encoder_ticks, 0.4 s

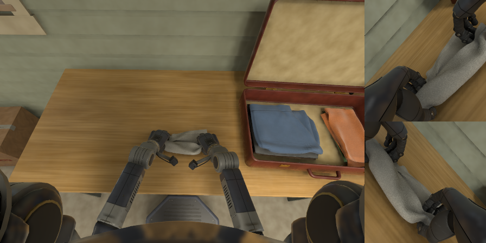R joints 20 -19 -28 95 0 -35 -15, 386 -87 818, 10 0 -99, 95 31 10, 23, tips 16 32 123, 21 69 125, 4 71 125, -12 68 122, -27 70 109. L joints 2 -15 -16 94 -4 -37 -3, 397 91 819, 10 0 -99, -95 30 -10, 39, tips 15 -18 125, 21 -72 126, 4 -72 125, -12 -72 122, -27 -75 109. Torso joints 716. Base. Head 1 60. Camera 98 1 1560, 50 1 -87, 2 -100 0
2273,1828,1731,3123,2044,1646,1875,23,16,32,123,21,69,125,4,71,125,-12,68,122,-27,70,109,2065,1875,1866,3114,2007,1633,2008,39,15,-18,125,21,-72,126,4,-72,125,-12,-72,122,-27,-75,109,716,0,0,2048,2060,2731

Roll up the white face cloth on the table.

2267,1811,1741,3127,2046,1670,1864,4,16,39,121,21,63,124,4,66,124,-12,65,122,-27,67,109,2065,1854,1867,3123,1997,1658,2010,24,15,-31,122,21,-65,124,4,-67,124,-12,-64,122,-27,-66,109,716,0,0,2048,2061,2730
